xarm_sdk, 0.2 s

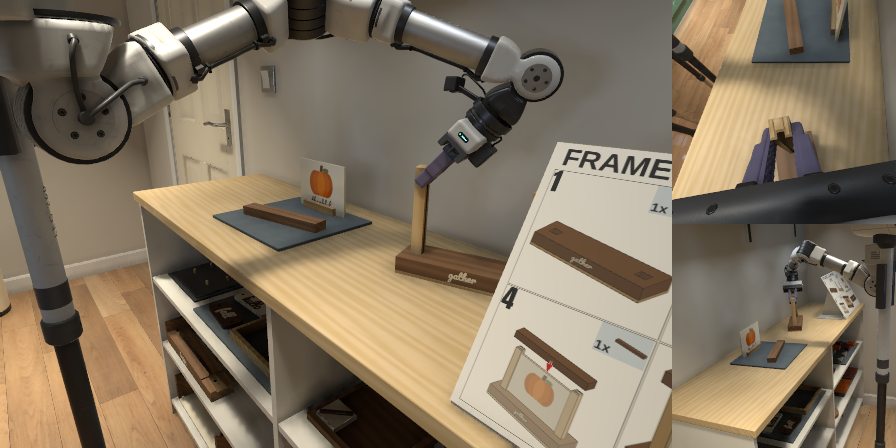R 743 48 171, -45 50 -74, 75 66 0, 19. Base. Camera 395 -586 327, 27 91 -32, 96 -28 0
arm.set_servo_cartesian([743.3, 48.3, 170.6, -179.7, -42.2, 131.5])
arm.set_gripper_position(148)
base.move(0.0, 0.0, 0.0)

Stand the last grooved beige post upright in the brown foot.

arm.set_servo_cartesian([743.3, 48.3, 164.6, -179.6, -42.2, 131.4])
arm.set_gripper_position(0)
base.move(-0.1, -0.1, 0.0)
